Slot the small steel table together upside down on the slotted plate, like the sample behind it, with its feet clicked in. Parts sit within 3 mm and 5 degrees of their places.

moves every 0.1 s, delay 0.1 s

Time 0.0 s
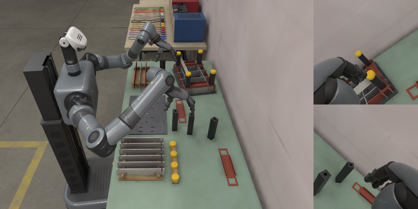C540 R527688464499600500599501512096t517487622i529606624m506607625r482607621e449674398 L514692584499600500401499488096t517513622i529394623m506393625r482393621e444713616

hold
R500499500
R500498500
R500496500e500496500 Le497498501
R499493500e500492500
R499491500e499490500 Le495497502
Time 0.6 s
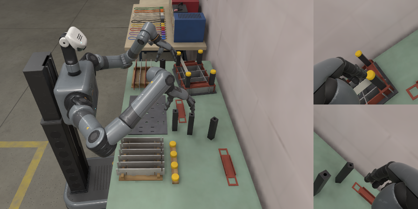C540 R527687464499600500599501512096t517487622i529606624m506607625r482607621e449673398 L514692584499600500401499488096t517513622i529394623m506393625r482393621e444712616

R499490500e500490500 L499501500e494497501
R500488500e500488500 L500501500e493496501
R500486500e500485500 Le493495501
R500485500e500484500 Le492495502
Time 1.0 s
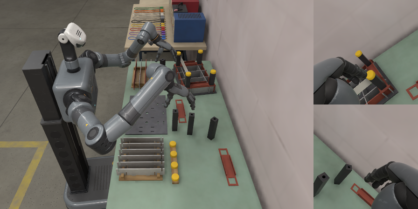C540 R527682464499600500599501512096t517487622i529606624m506607625r482607621e449668398 L514692584499600500401499488096t517513622i529394623m506393625r482393621e442710617

R500482500e500483500 Le491493502
R500481500e500481500 L500501501e490492502
R500480500e500481500 Le489492501
R500479500e500480500 Le489491501
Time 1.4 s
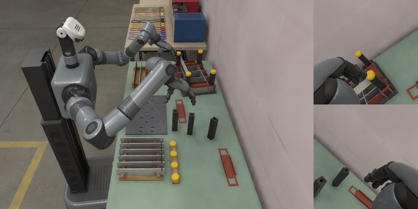C540 R527675464499600500599501512096t517487622i529606624m506607625r482607621e449661398 L514693584499600500401499488096t517513622i529394623m506393625r482393621e438707618

R500479500e500479500 Le489490501
R499478500e500479500 Le489490501
R499477500e501479500 Le489490500
R500477500e501479501 Le489489500
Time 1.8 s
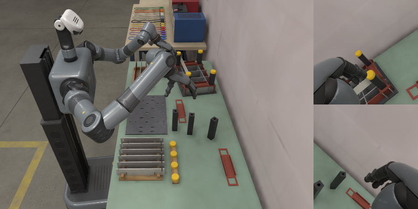C540 R527666464499600500599501512096t517487622i529606624m506607625r482607621e449652398 L514693584499600500401499488096t517513622i529394623m506393625r482393621e433703618

R500477500e501479501 Le489488501
R500478500e501480500 L500500500e489488501
R500478501e500479500 Le489488500
R500480500e500479500 Le489488500
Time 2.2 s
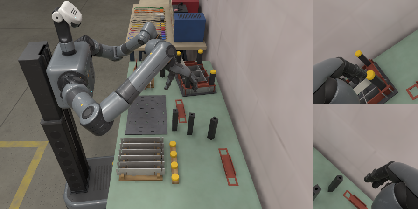C540 R527657464499600500599501512096t517487622i529606624m506607625r482607621e450643398 L514693584499600500401499488096t517513622i529394623m506393625r482393621e429698618

R500480500e500480500 Le490488500
R500481500e500481500 Le490488499
R500482500e499480499 Le490487499
R500483500e499480499 Le490486499
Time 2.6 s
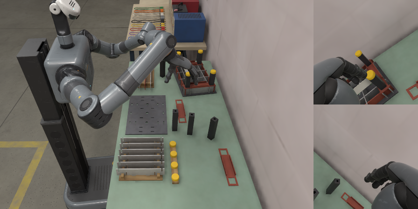C540 R527647464499600500599501512096t517487622i529606624m506607625r482607621e450634398 L514692584499600500401499488096t517513622i529394623m506393625r482393621e424693618

R499483500e499480499 Le490485499
R499485500e499482499 L500500501e491487499
R500487500e499485499 Le493489499
R500489500e500488500 L500500500e495492500
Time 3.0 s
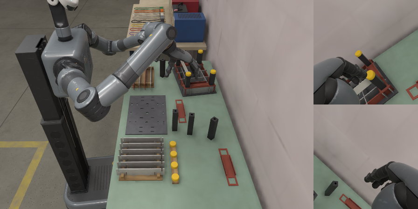C540 R527640464499600500599501512096t517487622i529606624m506607625r482607621e449626398 L514692584499600500401499488096t517513622i529394623m506393625r482393621e420687618

R500490500e500491500 Le497493500
R500492500e500493500
R500494500e500495500 L500499500
Re500497500
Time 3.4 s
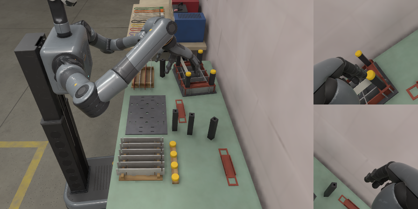C540 R527636464499600500599501512096t517487622i529606624m506607625r482607621e449622398 L514692584499600500401499488096t517513622i529394623m506393625r482393621e418684618

hold
R500499500
hold
hold
hold
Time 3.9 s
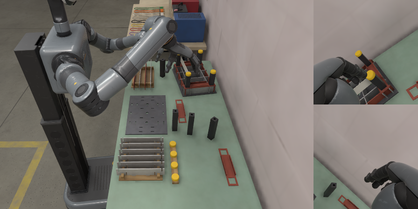C540 R527635464499600500599501512096t517487622i529606624m506607625r482607621e449621398 L514692584499600500401499488096t517513622i529394623m506393625r482393621e418684618

B493500507
B479500520
R497498501 L497499501 B464499537
L492496502 B453498549
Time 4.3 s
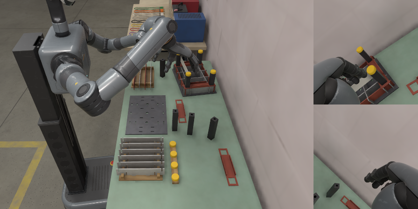C540 R525636468498600500599502515096t517487622i529606623m506607625r482607621e448621399 L508693587498600500401498485096t517513622i529394623m506393625r482393621e412684618

R490495503 B449497553
B451498548
R501501499 B460498537
B475499522
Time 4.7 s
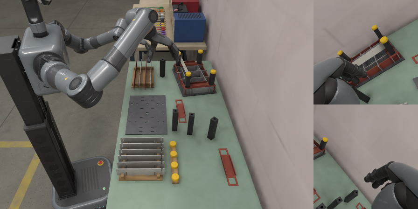C540 R507634486500600500596500528096t517487622i529606623m506607625r482607621e444621406 L474692601500600499404500471096t517513622i529394623m506393625r482393621e375684617

R509504497
R508503499 L508503499
hold
hold
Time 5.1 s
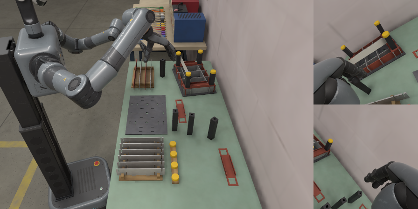C540 R504635488499600500595501532096t517487622i529606623m506607625r482607621e441621407 L467692602499600500405499468096t517513622i529394623m506393625r482393621e365684616

hold
L496498500
hold
hold
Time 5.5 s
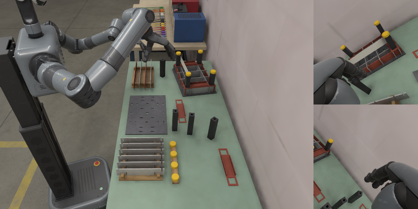C540 R503635488499600500595500532096t517487622i529606623m506607625r482607621e441621407 L466692603500600500405499468096t517513622i529394623m506393625r482393621e365684616

hold
hold
L504505510500502500500t500496501i500504501m500504500r500505500
L510512520500505500500t500491502i499509501m500510500r501510500
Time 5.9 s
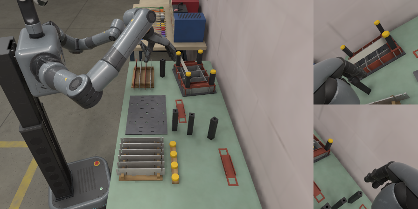C540 R504635489499600500595501532096t517487622i529606623m506607625r482607621e441621407 L467693603499600500405499468096t517513622i529394624m506393625r482393621e365684616

L517520528500507500500t500490501i499511501m500512500r501512500
L521525534500509499500t500488500i499512500m500512500r501512500
L524524540500510499500t500489500i499512500m500512500r501512500
L525521543500510499500t500488500i499511500m500512500r501512500
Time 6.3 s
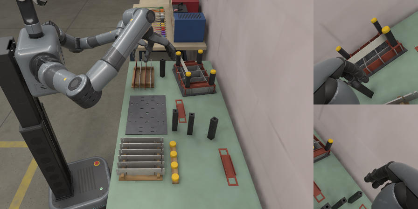C540 R503635489499600500595501532096t517487622i529606623m506607625r482607621e441621407 L474702616499600500402499479074t517499624i528409625m506408625r483408621e366682617

L524522542500510499500t500486500i499511500m500512500r501512500
L523527540500510499500t500488500i499511500m500512500r501512500
L521534535500509499500t500490500i499512500m500512500r501512500
L518539529500507499500t500491500i500505500m500505500r500505500
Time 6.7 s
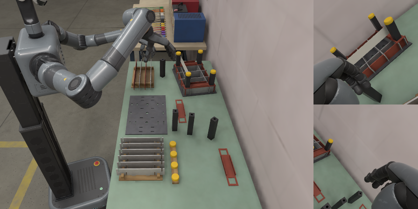C540 R503635489499600500595501532096t517487622i529606623m506607625r482607621e441621407 L484713634499600499400499494043t517484624i526424625m506423625r485424621e373678618

L511545517t500498500i500504500m500505500r500504500
L504548506501501499500t500497500i500502500
L500544500i500503500m500501500
L499535499t501488498i499508499m500503499
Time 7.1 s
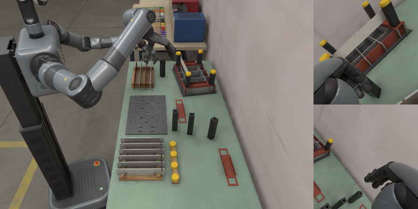C540 R503635489499600500595501532096t517487622i529606623m506607625r482607621e441621407 L488732640499600499400499499032t517478624i526429625m506430625r485430621e380679615

L500528499t500498500i500502500m500501500
L500522499i500498500m500500501
L500511499m500499500
hold
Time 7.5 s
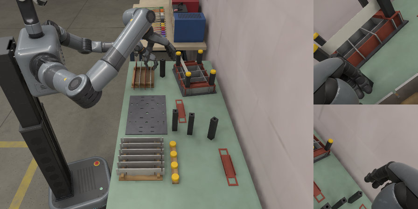C540 R503635489499600500595501532096t517487622i529606623m506607625r482607621e441621407 L488743639499600499400499499027t517475624i525431625m506430625r485430621e382681611

Lt500501500
hold
L500501500t500497500i500503500m500502500r500503500
L500507501t500495500i500505500m500504500r500505500
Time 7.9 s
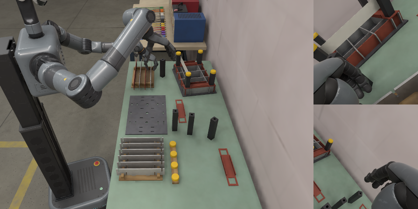C540 R503635489499600500595501532096t517487622i529606623m506607625r482607621e441621407 L488743639500600500400500499029t517476624i526430625m506430624r485430621e382682611

L499512500t500495500i500505500m500504500r500505500
L499512500t500496500i499505500m500504500r500505500
L499511500t500496500i499505500m500504500r500505500
L500507499t500496500i499505500m500504500r500505500
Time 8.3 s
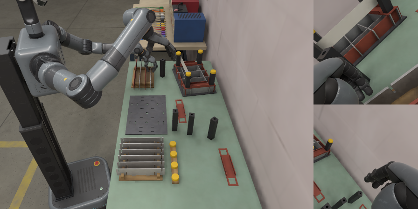C540 R503635489499600500595501532096t517487622i529606623m506607625r482607621e441621407 L488748640499600500400499499018t517470624i525436625m506435624r486436621e383682610

L500504499t500496500i499506500m500504500r500505500
L500502500t500496500i499506500m500504500r500505500
Lt500496500i499506500m500504500r500506500
Lt500495500i499506500m500505500r501506500
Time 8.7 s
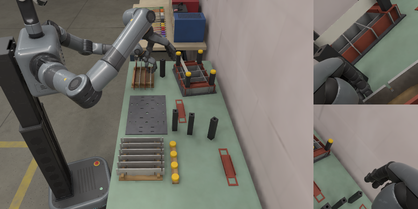C540 R503635489499600500595501532096t517487622i529606623m506607625r482607621e441621407 L488750639499600500400499499007t517465624i524444625m506440624r487443621e383683609

Lt500495500i500502499m500505500r500505500
Lt499500500m500505500r500501499
Lt500500499i500500499m500505500r500500499
Lt501488496i499508498m500501499r500503499
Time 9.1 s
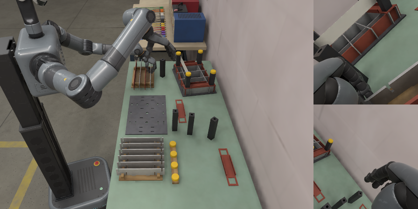C540 R503635489499600500595501532096t517487622i529606623m506607625r482607621e441621407 L488749639500600500400500499002t517464624i524446625m506446625r487446621e383683609

Lt502478492i499513496m500503497r500503499
Lt503472488i499517493m500505496r500504498
Lr500505498
L499498500t504474489r500504498
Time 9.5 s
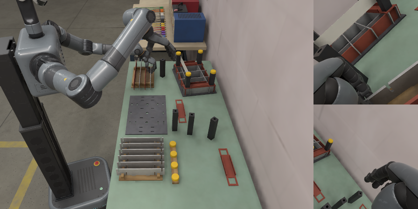C540 R503635489499600500595501532096t517487622i529606623m506607625r482607621e441621407 L488750639499600499400499499000t516462623i524447625m506446624r487446621e383683609

L500492500
L500484500
L500473500
L500467498
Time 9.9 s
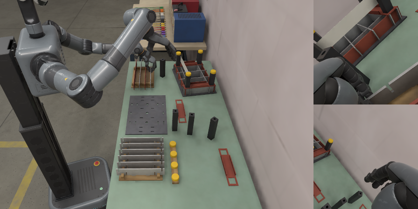C540 R504635489499600500595501532096t517487622i529606623m506607625r482607621e441621407 L488746640499600499400499499000t516462623i524447625m506446624r487446621e382682610

L501462489
L502465477
L505479462
L507494452
